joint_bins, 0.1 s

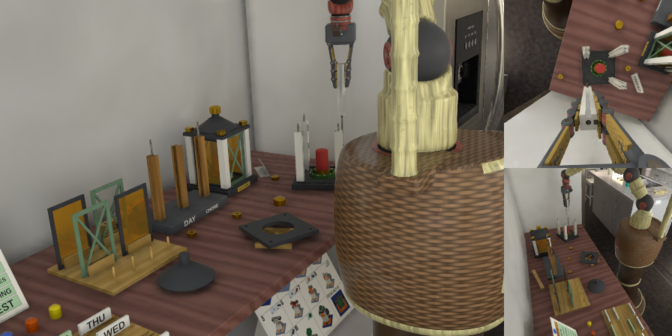R joints 48 38 19 61 1 60 17, 527 -551 320, 1 0 -100, 91 42 1, 22. Torso joints 425. Base. Camera -476 1175 697, 60 -74 -31, -79 -61 -7

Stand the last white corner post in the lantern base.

128 128 129 129 128 127 128 19 128 128 128 128
